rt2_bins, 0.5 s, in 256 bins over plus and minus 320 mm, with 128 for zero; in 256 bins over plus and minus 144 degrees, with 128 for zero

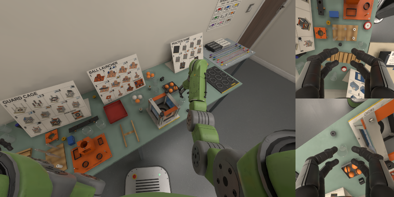R 594 -311 174, 0 1 -100, 5 100 1, 33, tips 18 -25 147, 18 25 147, -18 24 146, -18 -24 146. L 232 617 284, 0 -1 -100, -89 -46 0, 30, tips 18 23 146, 18 -23 147, -18 -23 147, -18 23 146. Base. Camera 106 -3 834, 58 -4 -81, -6 -100 0

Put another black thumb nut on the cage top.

0 122 114 97 128 128 154 188 128 128 128 128 128 128 128 128 128 128 128 128 128 128 128 128 128 128 193 128 128 128 128 128 128 128 128 128 128 128 128 128 128 128
